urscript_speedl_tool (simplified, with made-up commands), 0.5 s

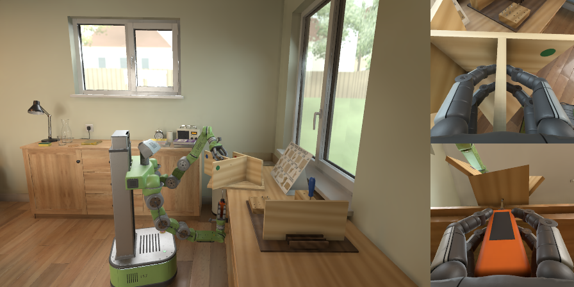R 60 797 1660, 4 -100 0, 0 0 -100, 30, tips 19 -22 145, 18 24 145, -18 26 146, -18 -25 146. L 57 460 1660, 44 68 -59, -80 0 -60, 8, tips 19 10 145, 18 -14 146, -18 -14 146, -18 10 146. Base. Camera 1362, 0 20 98, 100 -1 0

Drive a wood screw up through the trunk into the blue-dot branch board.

right: speedl(in_tool([0.001, -0.001, 0.015, 0.00, 0.00, 0.00]), a=5)
right: rq_move(224)
right: set_thumb([0.000, 0.000, 0.000])
right: set_index([0.000, 0.000, 0.000])
right: set_middle([0.000, 0.000, 0.000])
right: set_ring([0.000, 0.000, 0.000])
left: speedl(in_tool([0.000, 0.000, 0.000, 0.00, 0.00, 0.00]), a=5)
left: rq_move(255)
left: set_thumb([0.000, 0.000, 0.000])
left: set_index([0.000, 0.000, 0.000])
left: set_middle([0.000, 0.000, 0.000])
left: set_ring([0.000, 0.002, 0.002])
set_base([0.000, 0.000, 0.000])
